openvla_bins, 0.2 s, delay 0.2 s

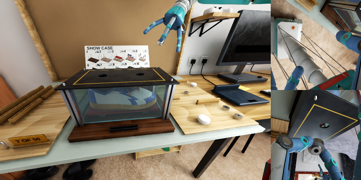R 108 -204 376, -50 86 11, -10 7 -99, 18, tips 0 -15 122, 78 0 121, 0 16 123, -76 0 121. L -375 -3 24, 45 55 71, -8 -77 64, 70, tips 0 46 123, 96 0 109, 0 -37 123, -96 0 109. Base. Head -32 29. Camera 296, 0 -88 -48

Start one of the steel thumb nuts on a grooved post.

105 136 103 113 116 150 6 128 128 128 128 128 128 128 128 128 128 128 128 138 121 132 146 142 112 85 128 122 128 128 128 128 128 128 128 128 128 128 128 128 128 128 128
